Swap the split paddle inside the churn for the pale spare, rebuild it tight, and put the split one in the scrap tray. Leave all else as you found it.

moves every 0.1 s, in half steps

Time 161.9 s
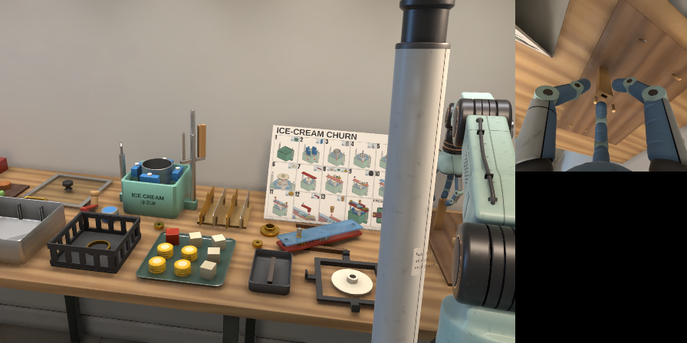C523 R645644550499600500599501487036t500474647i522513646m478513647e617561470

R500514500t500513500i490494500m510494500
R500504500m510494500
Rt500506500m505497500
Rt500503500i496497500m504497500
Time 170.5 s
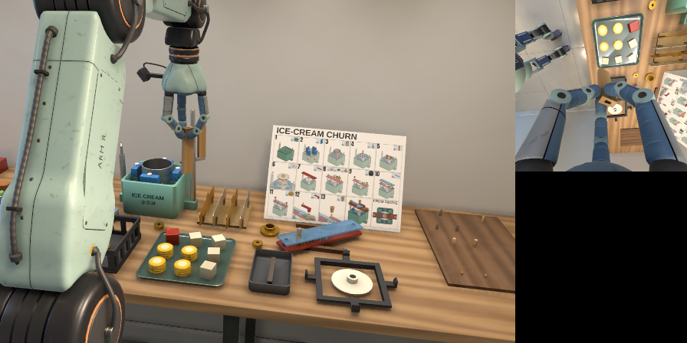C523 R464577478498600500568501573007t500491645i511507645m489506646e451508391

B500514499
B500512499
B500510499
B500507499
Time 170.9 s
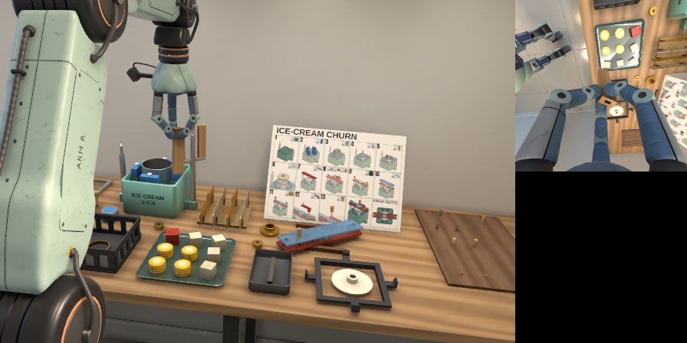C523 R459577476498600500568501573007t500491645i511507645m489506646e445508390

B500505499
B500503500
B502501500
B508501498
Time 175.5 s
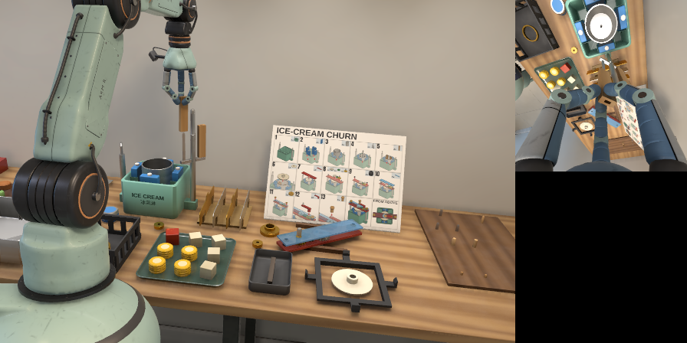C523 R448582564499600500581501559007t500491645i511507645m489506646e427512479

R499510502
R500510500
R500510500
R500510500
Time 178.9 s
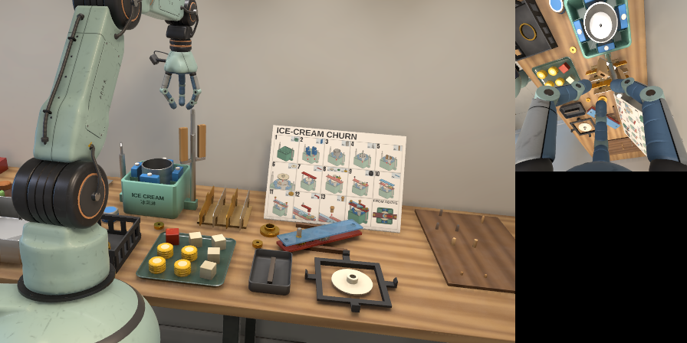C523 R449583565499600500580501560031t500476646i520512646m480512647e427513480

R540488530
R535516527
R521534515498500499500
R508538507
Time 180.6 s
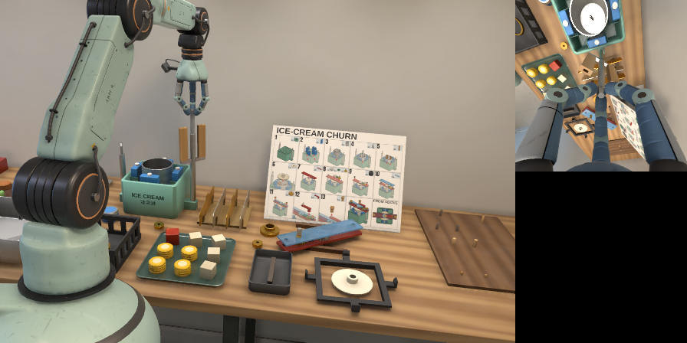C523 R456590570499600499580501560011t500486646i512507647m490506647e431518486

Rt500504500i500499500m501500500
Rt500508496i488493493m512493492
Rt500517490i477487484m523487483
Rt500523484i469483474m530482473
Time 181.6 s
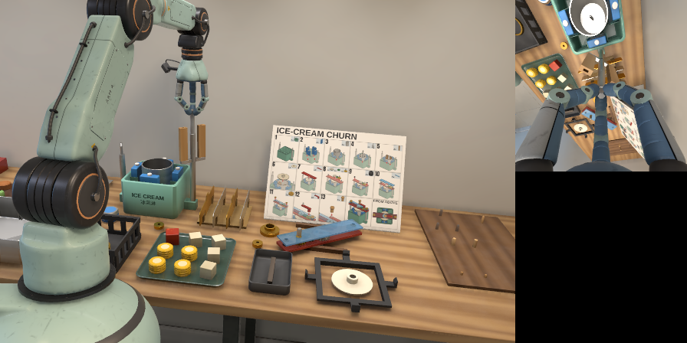C523 R456591570499600499580501560005t500489645i510506646m492505646e431518486

hold
R498496499
hold
hold
hold
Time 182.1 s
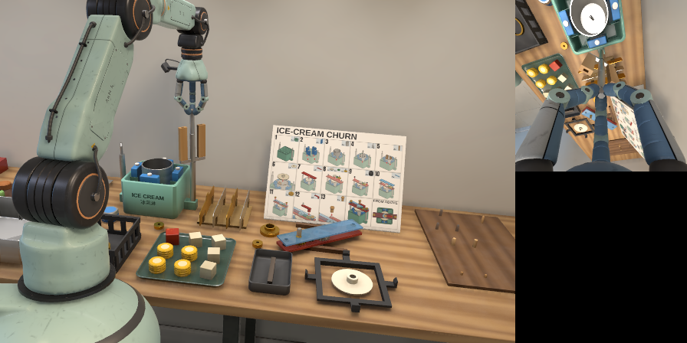C523 R455590569499600499580501560005t500489645i510506646m492505646e431518486

R501490498
R501476498
R500456500
R500440500
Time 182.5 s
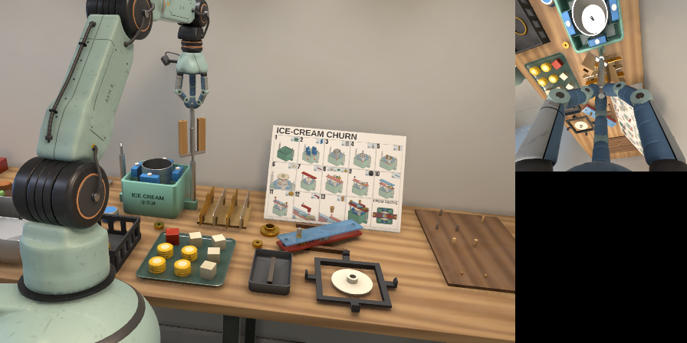C523 R456584570499600499580501560005t500489645i510506646m492505646e431518486

R498438499500502500500
R494442500500504500500
R485462503500512500500
R475482505500520500500
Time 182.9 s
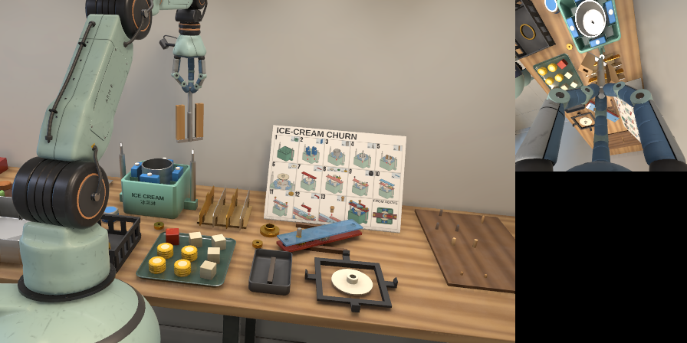C523 R453574570500600499584501554005t500489645i510506646m492505646e431518486

R464498506500528500500
R455508506499534502500
R452512506500538503500
R451514508502540501500
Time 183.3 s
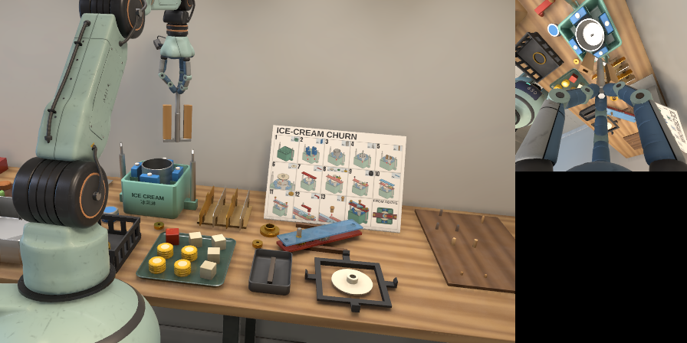C523 R444576571499600499595501530005t500489645i510506646m492505646e427518486

R451514505500538500500
R451514505500538500500
R452514506500538500500
R452518506502538501500
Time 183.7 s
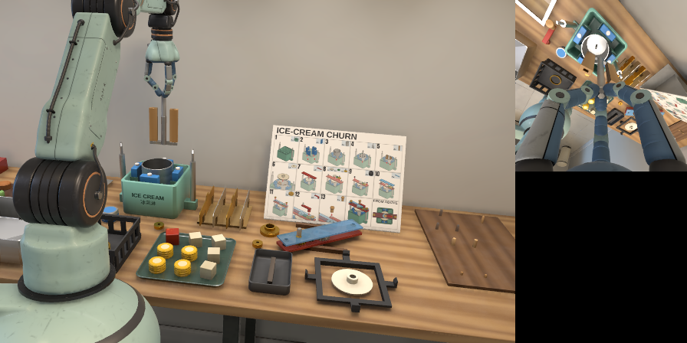C523 R433579573499600499600501501005t500489645i510506646m492505646e423517486

R461530506502530501500
R473540503500522500500
R485544503500514500500
R493542502
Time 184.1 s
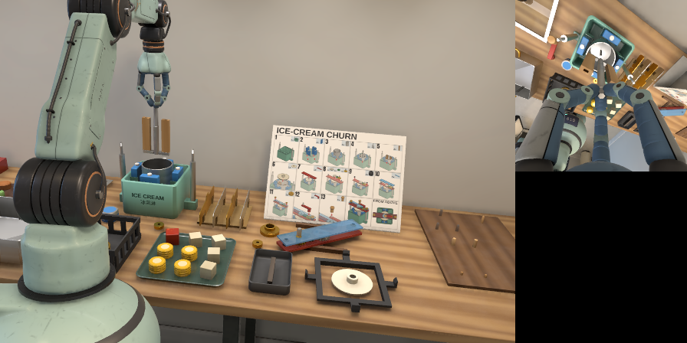C523 R427589574499600499599501486005t500489645i510506646m492505646e421518487

R498532499
R501520498
R501508498
hold
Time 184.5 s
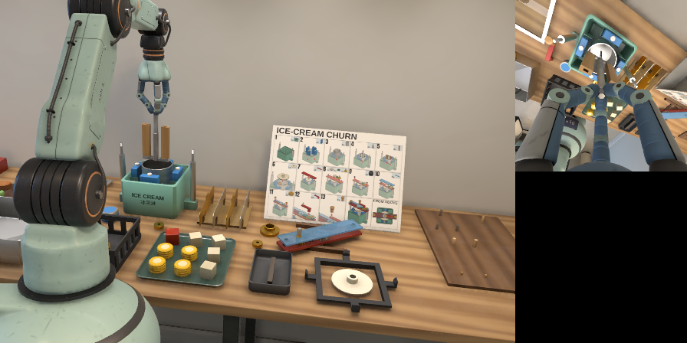C523 R427593573499600499599501486005t500489645i510506646m492505646e421518487

R500498500
hold
hold
Rt500521487m530484475
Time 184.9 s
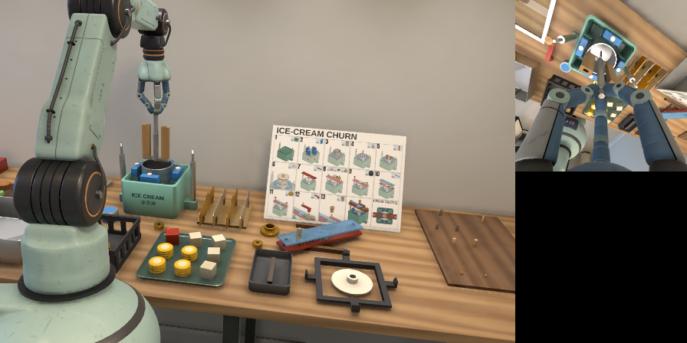C523 R427593574499600499599501486005t500489645i510506646m492505646e421518487

hold
R501500498500498500500
R503502497500496500500
R504502495500496500500
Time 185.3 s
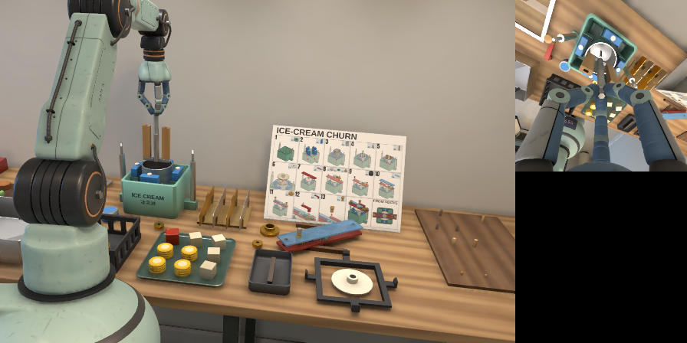C523 R428593573499600499599501488005t500489645i510506646m492505646e421518487

R503502497
R501504498
R500508500
R500510500
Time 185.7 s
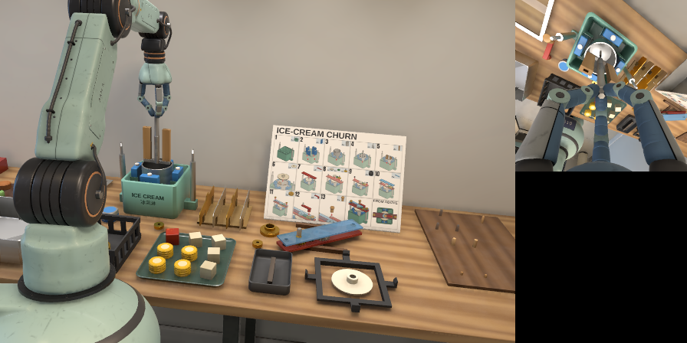C523 R428595573499600499599501489005t500489645i510506646m492505646e421518487

R500508500
R500508500
R500508500
R500508500
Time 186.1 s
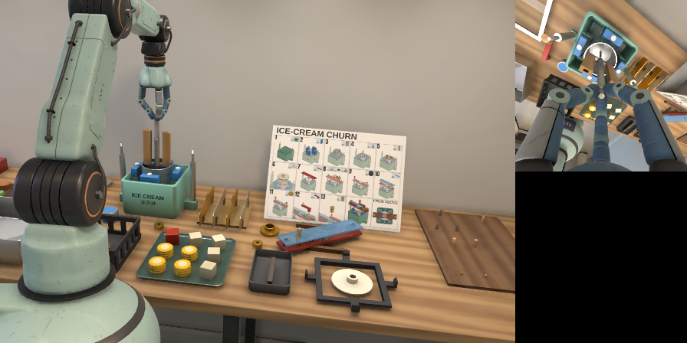C523 R428597573499600499599501489005t500489645i510506646m492505646e421518487

R500508500
R501510498
R500510497
R498508499
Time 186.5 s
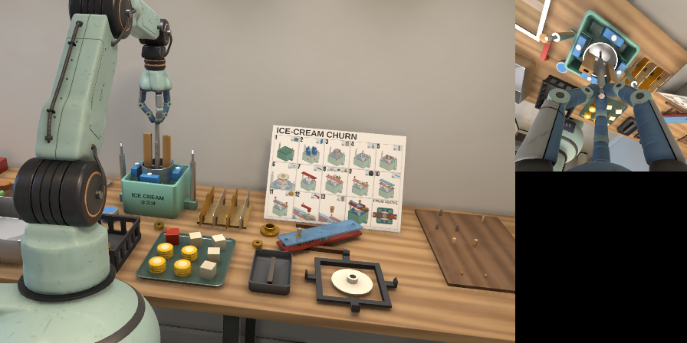C523 R428600573499600499599501489005t500489645i510506646m492505646e421518488

R499508502
R500508500
R501508498
R500508500
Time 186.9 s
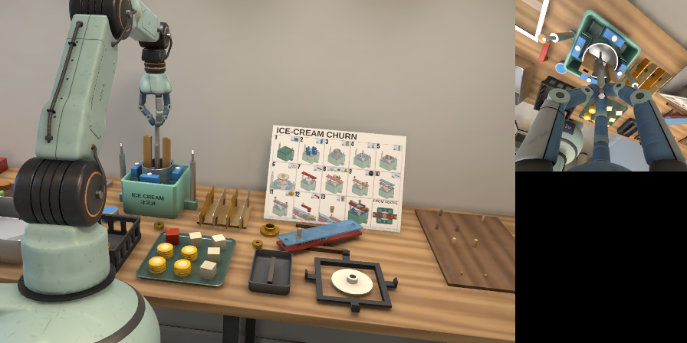C523 R428602573499600499599501489005t500489645i510506646m492505646e421519488

R500510500
R500508500
R500508500
R500508500
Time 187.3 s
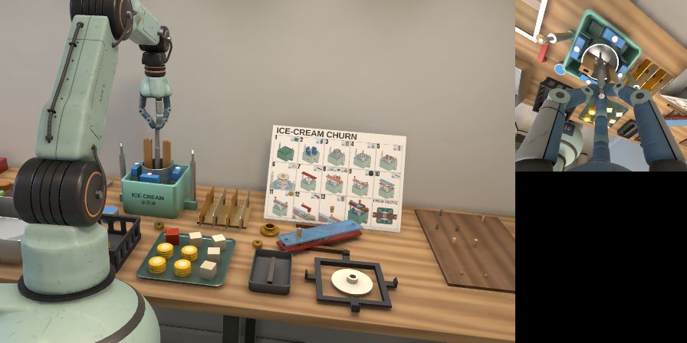C523 R428604573499600499599501489005t500489645i510506646m492505646e421519489

R500508500
R500508500
R500508500
R500508500
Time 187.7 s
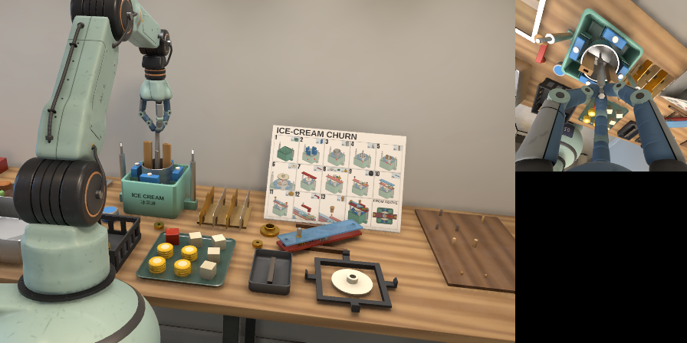C523 R428607573499600499599501489005t500489645i510506646m492505646e421520489

R500508500
R500510497
R500510497
R500508500
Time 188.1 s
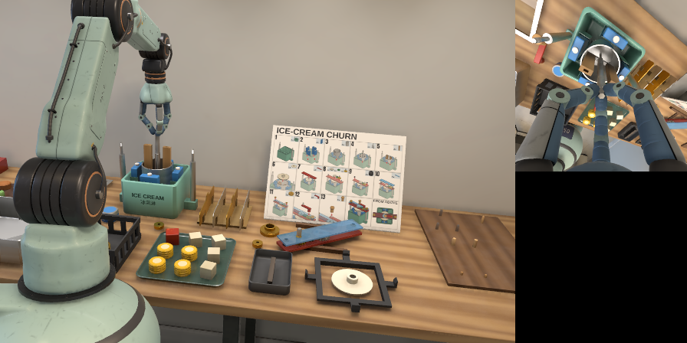C523 R428609573499600499599501489005t500489645i510506646m492505646e421520490

R500506500
R500502500
hold
hold
R500508500
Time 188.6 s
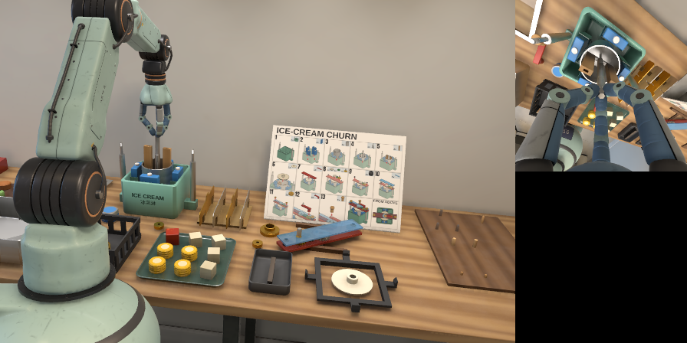C523 R428610573499600499599501489005t500489645i510506646m492505646e421520490

R497520500
R496534502
R496544502
R497550500
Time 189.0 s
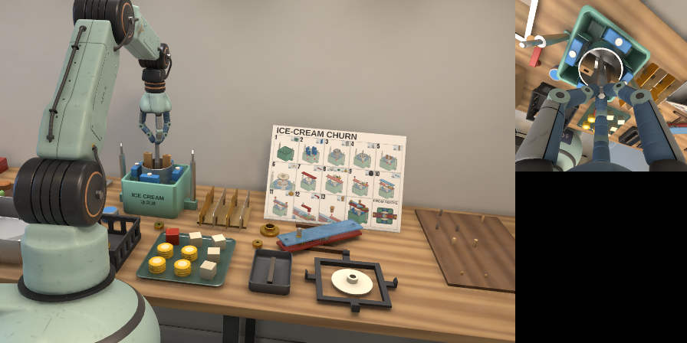C523 R428617573499600499599501489005t500489645i510506646m492505646e421522492

R496548502
R496536502
R499524502t500516491i476488483m524487482
R500514500t500506497i491496495m509495495
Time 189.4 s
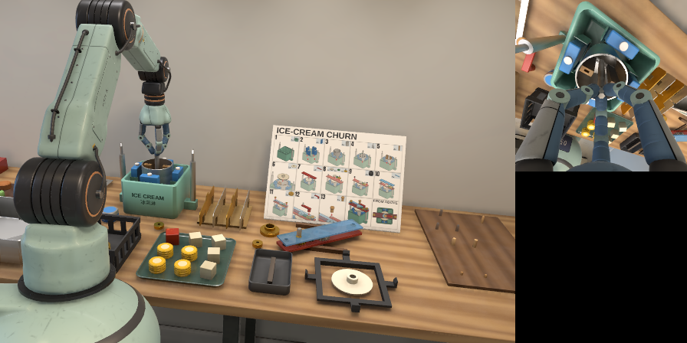C523 R427626573499600499599501489006t500489645i510506646m492505646e421525495

Rt500499500i501500500m499500500
Rt500497500i503501500m497502500
R500498500t500496500i504502500m496502500
Rt500489500i508505499m489506499
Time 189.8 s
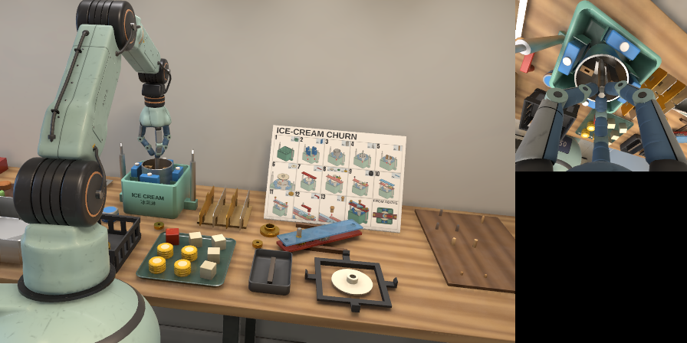C523 R427627573499600499599501489012t500486646i513507646m488507647e421525495

Rt500492501i507504500
Rm494504500
hold
Rt500499500
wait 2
R500502500
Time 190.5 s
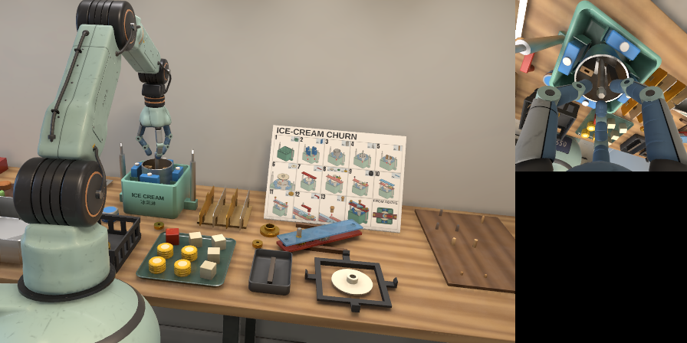C523 R427627573499600499599501489030t500477647i520511646m480512646e421525495

hold
hold
hold
R500486500
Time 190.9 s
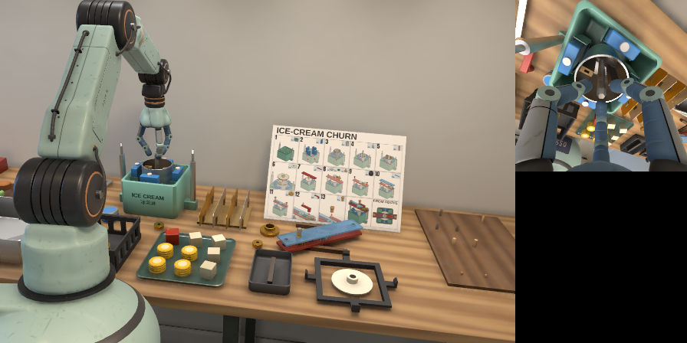C523 R427627573499600499599501489030t500477647i520511646m480512646e421525495

R501470498
R508456494500498500500
R519450487500494500500t500495500i505503500m496502500
R539460473500488500500
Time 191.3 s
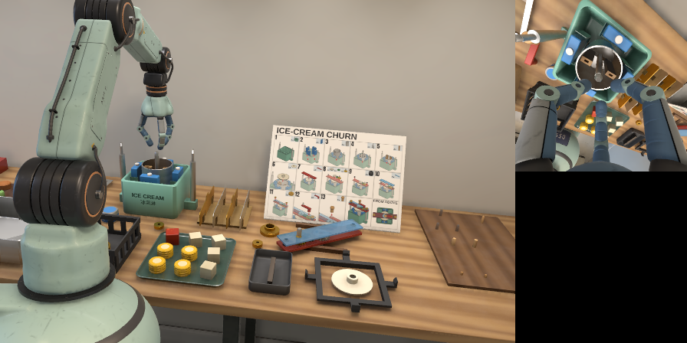C523 R430617571499600500600501492034t500474647i522513646m479513646e422522491

R563476457500480500500
R584484443500474500500
R596488435498470499500
R601498432498468499500
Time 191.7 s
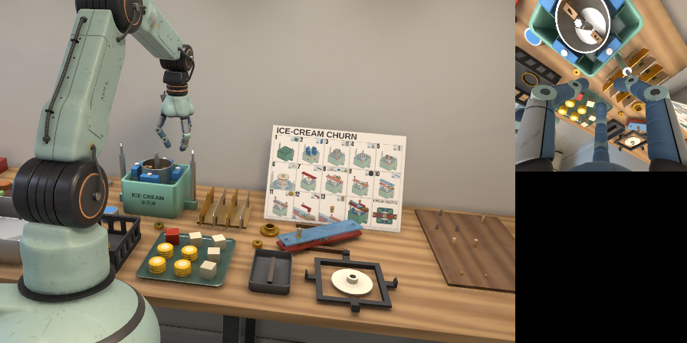C523 R449614558499600500599501512040t500472647i525514646m476514646e427515483

R600512433498468499500
R599522435498468499500
R599530435498468499500
R596532435498470499500
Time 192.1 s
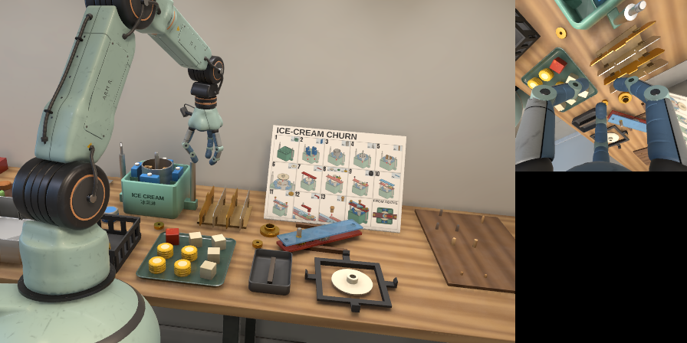C523 R468618546499600500594501533040t500472647i525514646m476514646e434512477

R598532432498468499500
R597532433498468499500
R596532435500470497500
R599532435500468497500
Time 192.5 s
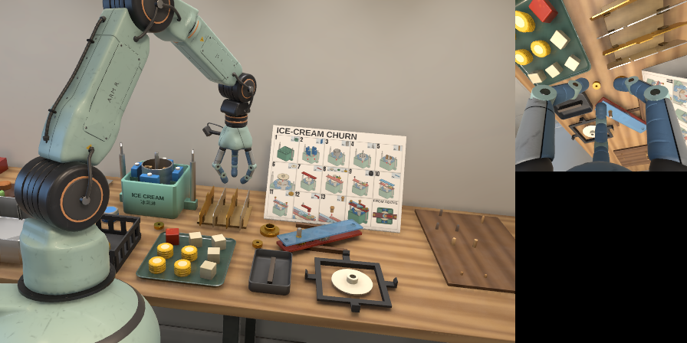C523 R492626529499600500582500557040t500472647i525514646m476514646e443513475

R596532435500468500500
R597532436500470500500
R599532435498470499500
R597532436500468497500
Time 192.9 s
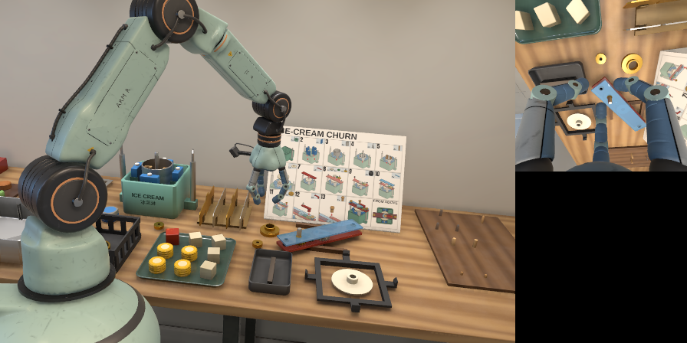C523 R511632516499600500569501572040t500472647i525514646m476514646e455517473

R599532435500468497500
R597530433498468499500
R596532435498470499500
R597532436500470497500
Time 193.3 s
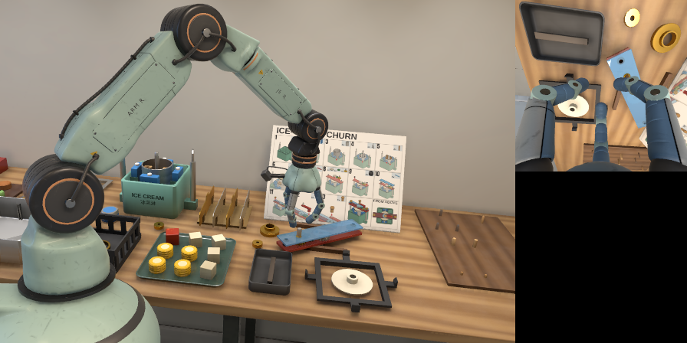C523 R535640499499600500548500588040t500472647i525514646m476514646e470524470

R599532435501468498500
R599532435500468500500
R596532435498470499500
R585528441498472499500
